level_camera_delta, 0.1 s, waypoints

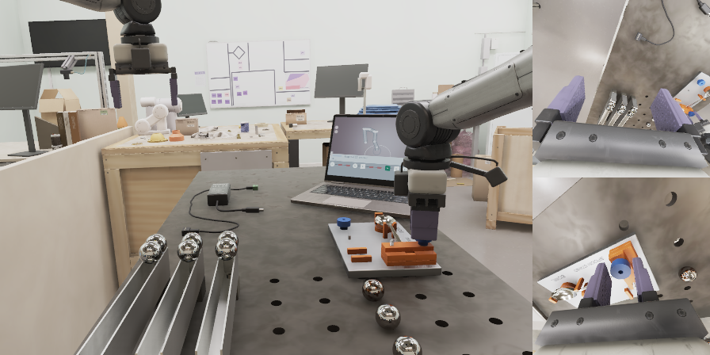R 251 240 644, 0 100 0, -29 0 -96, 33. L -234 20 808, 0 100 0, 97 0 24, 94. Base. Camera 1262, -1 22 98, 100 4 0

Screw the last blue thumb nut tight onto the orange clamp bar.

R469489550500408500503 L500500500 B501500500
